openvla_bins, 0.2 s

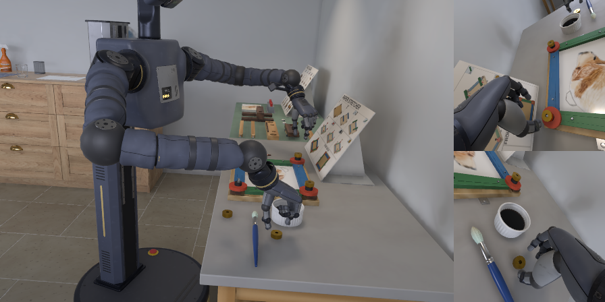R 132 182 937, -4 95 31, 89 -10 44, 28, tips 15 17 124, 15 76 126, 7 43 74, -10 40 66, -21 39 60. L 280 -64 1392, -3 95 30, -47 -28 84, 28, tips 15 -17 125, 15 -77 126, 6 -43 74, -10 -41 62, -22 -40 58. Base. Camera 501, 4 -95 -31

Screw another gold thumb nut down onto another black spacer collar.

128 128 128 128 128 128 73 128 128 128 128 128 128 128 128 128 128 128 128 128 128 128 127 123 126 129 115 124 75 128 128 128 128 128 128 128 128 128 128 128 129 128 128 129 128 128 128
